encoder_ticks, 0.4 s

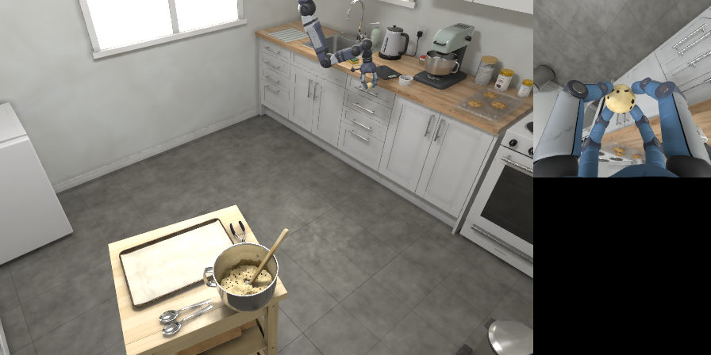R joints 61 21 107 -1 -114 -64, 221 -392 1015, 12 -22 -97, 99 9 10, 40, tips 0 -28 147, 29 1 147, 0 27 146, -28 0 146. Torso joints 577. Base. Camera -1563 -1832 2022, 44 64 -62, 82 -57 0
2737,2291,3260,2040,756,1318,40,0,-28,147,29,1,147,0,27,146,-28,0,146,577,0,0,2048

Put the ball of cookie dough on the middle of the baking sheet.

2737,2292,3260,2040,756,1317,25,0,-26,147,25,0,146,0,25,146,-25,0,146,577,-85,-52,2024
